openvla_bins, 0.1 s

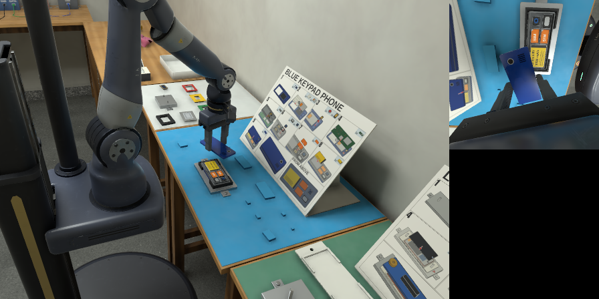R -27 -19 1099, -7 83 55, -75 33 -58, 52. Base. Camera 1460, 7 -83 -55

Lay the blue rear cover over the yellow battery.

127 140 118 126 143 138 118 128 128 128
